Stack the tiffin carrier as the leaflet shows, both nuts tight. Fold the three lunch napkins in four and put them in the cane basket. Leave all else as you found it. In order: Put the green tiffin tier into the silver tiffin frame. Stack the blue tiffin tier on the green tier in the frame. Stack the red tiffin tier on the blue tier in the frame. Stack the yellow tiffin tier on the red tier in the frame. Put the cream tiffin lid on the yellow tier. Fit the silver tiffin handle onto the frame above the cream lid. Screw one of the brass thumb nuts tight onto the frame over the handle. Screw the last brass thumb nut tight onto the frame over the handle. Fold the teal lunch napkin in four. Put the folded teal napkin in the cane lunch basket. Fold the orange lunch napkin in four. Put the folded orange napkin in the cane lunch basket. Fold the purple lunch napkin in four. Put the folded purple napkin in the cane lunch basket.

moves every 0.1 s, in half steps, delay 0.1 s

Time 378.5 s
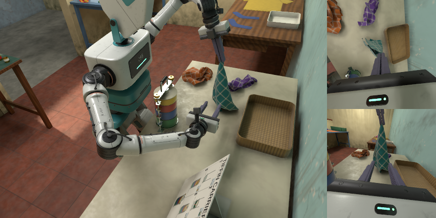C542 R544676451544518588590500456051e443649376 L560637490533593483581463455002e518585573

L524418485494494492500
L522416484495494490500
L520420485495494490500
L516428489496496492500
L516438491497496495500
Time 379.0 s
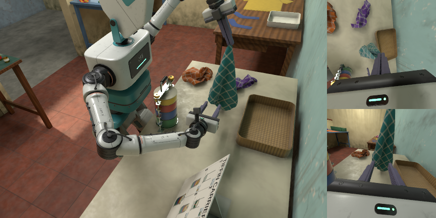C542 R544676451544518588590500456051e443649376 L566615486541589481581455461002e515580565

L511456491497496495500e486486479
L506472494e487488489
L503486499
hold
hold
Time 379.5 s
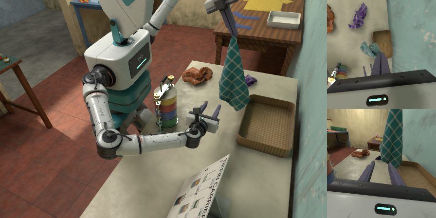C542 R544676451544518588590500456051e443649376 L567608485543588481580453463002e512577562

hold
hold
hold
hold
hold
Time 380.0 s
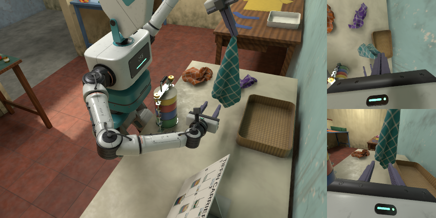C542 R544676451544518588590500456051e443649376 L567608485543588481580453463002e512578562

hold
hold
hold
hold
hold
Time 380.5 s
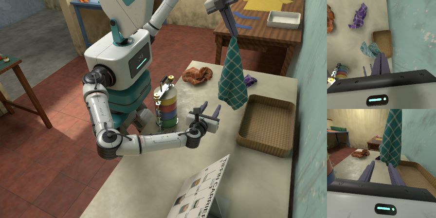C542 R544676451544518588590500456051e443649376 L567608485543588481580453463002e512578562

hold
hold
hold
hold
hold
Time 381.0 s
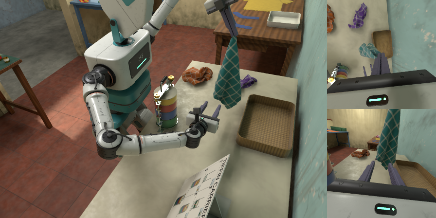C542 R544676451544518588590500456051e443649376 L567608485543588481580453463002e512578562

hold
hold
hold
hold
hold
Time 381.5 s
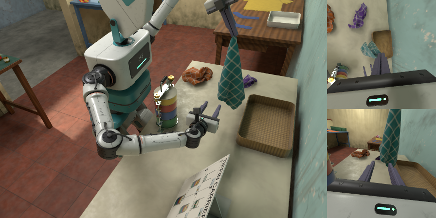C542 R544676451544518588590500456051e443649376 L567608485543588481580453463002e512578562

hold
hold
hold
hold
hold
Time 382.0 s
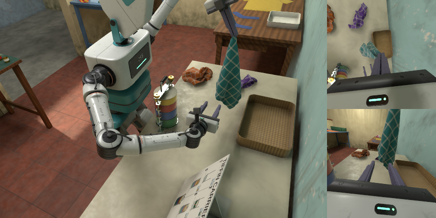C542 R544676451544518588590500456051e443649376 L567608485543588481580453463002e512578562

hold
hold
hold
hold
hold
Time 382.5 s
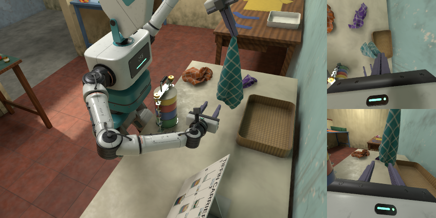C542 R544676451544518588590500456051e443649376 L567608485543588481580453463002e512578562

hold
hold
hold
hold
hold
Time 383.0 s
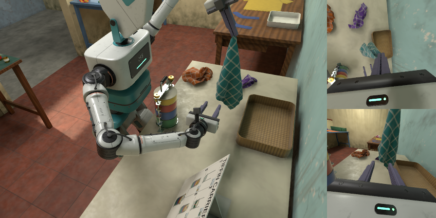C542 R544676451544518588590500456051e443649376 L567608485543588481580453463002e512578562

hold
hold
hold
hold
hold
